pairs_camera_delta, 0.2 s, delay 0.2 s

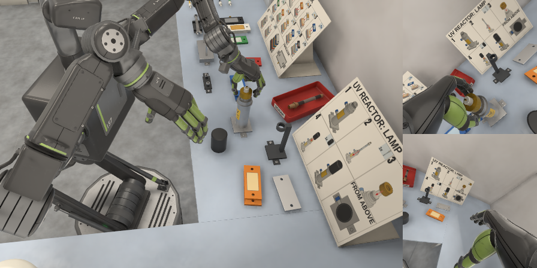R -55 -21 683, 0 62 78, 97 20 -16, 96, tips 15 -12 123, 21 106 124, 4 106 125, -13 107 122, -28 104 102. L 150 -142 1092, -1 64 77, -100 -2 1, 50, tips 15 -14 124, 24 -79 125, 6 -79 125, -10 -40 66, -21 -39 59. Base. Camera 937, 0 -62 -78

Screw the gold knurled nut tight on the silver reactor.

R: position x=+0 y=+1 z=-1 rotation rx=+0.1 ry=+0.0 rz=+0.0 | L: position x=+1 y=+0 z=-2 rotation rx=+0.5 ry=-34.5 rz=-42.4 grip=+1 thumb thumb_x=+0 thumb_y=+1 thumb_z=+0 index index_x=+0 index_y=+0 index_z=+0 middle middle_x=+0 middle_y=-1 middle_z=+0 ring ring_x=+0 ring_y=+0 ring_z=+0 little little_x=+0 little_y=+0 little_z=+0
